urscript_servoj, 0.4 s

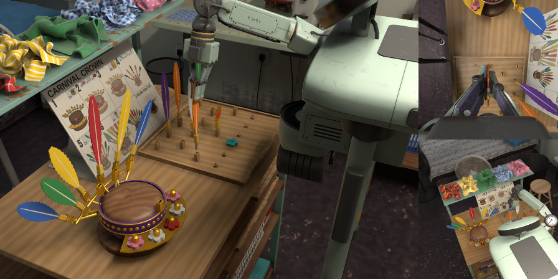R joints 89 105 -65 107 -53 102 120, 583 -162 240, 0 26 -97, 100 0 0, 1. Torso joints 605. Base. Camera 54 896 874, 35 -76 -56, -91 -42 1
servoj([1.5464, 1.8326, -1.1301, 1.8751, -0.9320, 1.7730, 2.0902])
rq_move(252)
set_torso([0.605])
set_base([0.000, 0.000, 0.0000])

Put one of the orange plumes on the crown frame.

servoj([1.4412, 1.9399, -1.0645, 1.8543, -0.8268, 1.7599, 2.2340])
rq_move(255)
